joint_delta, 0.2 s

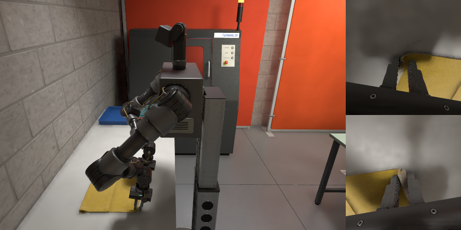R joints 51 11 -125 105 -59 -60 93, 255 -114 15, 21 0 -98, -98 0 -21, 15. L joints 50 16 -124 108 -54 -61 87, 252 143 16, 20 0 -98, 98 0 20, 18. Torso joints 944. Base. Camera 72 1072 934, 0 -92 -39, -100 -1 1

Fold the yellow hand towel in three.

R501501498497508500493499 L501500498497506499495499 B500500500
